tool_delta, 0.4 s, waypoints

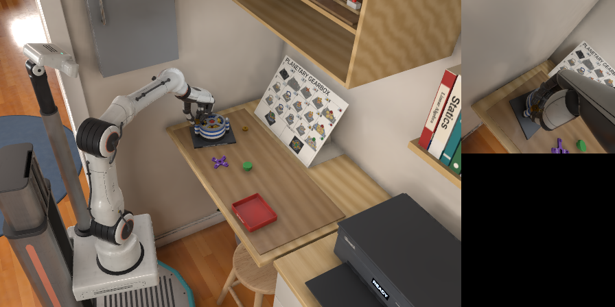R -131 1137 1489, -1 100 1, 71 0 71, 14, tips 20 47 176, 33 83 177, 8 83 177, -15 60 80, -31 60 72. Base. Camera 1245, 1 67 75, 100 -1 0

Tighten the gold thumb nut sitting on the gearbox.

R500501499499499551486t504516495i499493498m500493497r500500500l501500500 B500500500
